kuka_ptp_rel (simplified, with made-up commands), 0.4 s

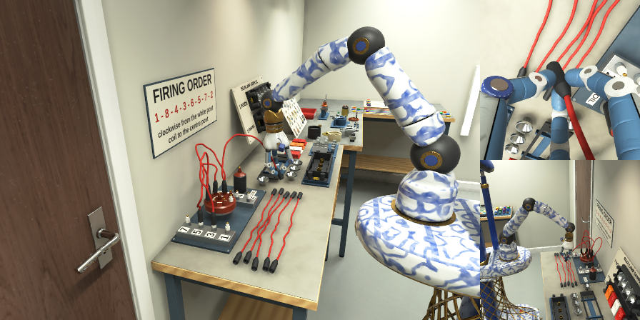R joints 18 32 4 97 -5 58 -8, 502 -123 164, -11 0 -99, 99 -6 -11, 11, tips 0 -13 145, 13 7 145, -11 6 145. Torso joints 579. Base. Camera 271 894 623, 32 -87 -37, -94 -34 -3

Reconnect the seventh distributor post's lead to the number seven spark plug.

PTP_REL {A1 -5.57, A2 -5.15, A3 0.63, A4 -4.45, A5 2.50, A6 0.19, A7 11.01}
GRIP(25.6)
